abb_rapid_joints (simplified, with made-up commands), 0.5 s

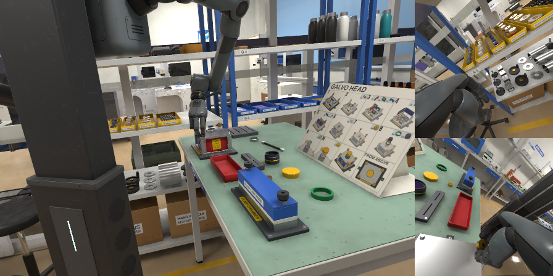R joints 80 43 -126 82 -54 65 25, 372 -176 110, 1 1 -100, -99 -13 -1, 27, tips 17 25 124, 25 68 124, 6 68 124, -13 40 67. L joints -39 49 -24 121 -19 -59 96, 301 375 88, 0 -1 -100, -71 -70 1, 12, tips 16 -32 123, 25 -61 124, 6 -61 125, -13 -40 67. Torso joints 860. Base. Camera -589 -522 377, 91 31 -28, 30 -95 -8
T_ROB_R: MoveAbsJ [79.8,42.6,-126.2,82.3,-53.8,65.1,25.2], v10, fine, tool0;
T_ROB_R: g_MoveTo 26.8;
T_ROB_R: Set_thumb [16.6,24.8,123.7];
T_ROB_R: Set_index [25.5,68.1,124.3];
T_ROB_R: Set_middle [5.6,68.2,124.4];
T_ROB_R: Set_ring [-13.1,40.2,66.8];
T_ROB_L: MoveAbsJ [-39.4,49.5,-23.7,120.6,-18.9,-58.9,96.3], v10, fine, tool0;
T_ROB_L: g_MoveTo 12.4;
T_ROB_L: Set_thumb [16.4,-32.2,123.2];
T_ROB_L: Set_index [24.8,-61.1,124.1];
T_ROB_L: Set_middle [5.6,-61.0,124.5];
T_ROB_L: Set_ring [-13.1,-39.8,66.5];
Set_torso [860.3];
Set_base [0.0,0.0,0.0];

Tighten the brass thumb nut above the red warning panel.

T_ROB_R: MoveAbsJ [79.7,42.7,-126.2,82.2,-53.4,64.9,25.8], v10, fine, tool0;
T_ROB_R: g_MoveTo 14.8;
T_ROB_R: Set_thumb [18.1,39.6,119.7];
T_ROB_R: Set_index [24.9,62.5,122.8];
T_ROB_R: Set_middle [5.6,62.0,122.4];
T_ROB_R: Set_ring [-13.1,40.2,65.8];
T_ROB_L: MoveAbsJ [-39.4,49.5,-23.7,120.7,-18.9,-59.0,96.3], v10, fine, tool0;
T_ROB_L: Set_thumb [16.4,-32.3,123.2];
T_ROB_L: Set_index [24.6,-61.2,124.1];
T_ROB_L: Set_middle [5.6,-61.1,124.5];
T_ROB_L: Set_ring [-13.2,-39.8,66.6];
